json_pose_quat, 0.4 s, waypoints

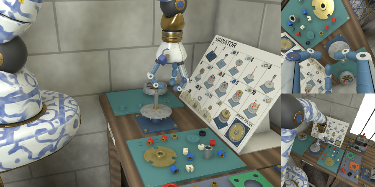R 508 -9 959, 0 0 -100, -37 93 0, 36, tips 0 -26 133, 22 13 132, -22 13 132. Base. Camera 205 -702 1265, 26 88 -40, 96 -29 0
{"arm": {"position": [0.508, -0.009, 0.959], "rotation": [0.001, -0.190, 0.982, 0.000], "gripper": 0.036, "thumb": [0.000, -0.026, 0.133], "index": [0.022, 0.013, 0.132], "middle": [-0.022, 0.013, 0.132]}, "base": [0.000, 0.000, 0.000]}

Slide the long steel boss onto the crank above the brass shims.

{"arm": {"position": [0.548, -0.148, 0.888], "rotation": [0.002, -0.059, 0.998, -0.001], "gripper": 0.035, "index": [0.022, 0.012, 0.132]}}
